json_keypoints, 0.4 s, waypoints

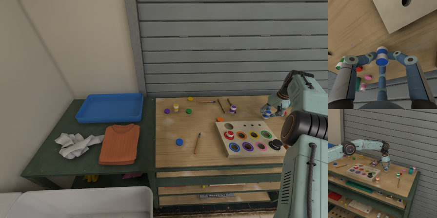R 590 -428 68, 18 -12 -98, 86 50 9, 27, tips 0 -22 146, 18 10 146, -19 11 146. Base. Camera 63 206 622, 73 -3 -69, -5 -100 0
{"arm": {"points": [568.5, -413.1, 185.1, 569.6, -439.6, 65.7, 610.2, -415.7, 70.2], "thumb": [0.0, -22.1, 146.0], "index": [18.1, 10.2, 146.3], "middle": [-19.3, 10.9, 145.9]}, "base": [0.0, 0.0, 0.000]}

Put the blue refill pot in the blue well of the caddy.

{"arm": {"points": [524.0, -348.6, 215.3, 528.1, -372.4, 96.6, 557.3, -358.4, 99.3], "thumb": [0.0, -14.6, 142.8], "index": [7.2, 4.0, 141.2], "middle": [-9.6, 5.3, 141.6]}, "base": [0.2, 0.0, 0.000]}
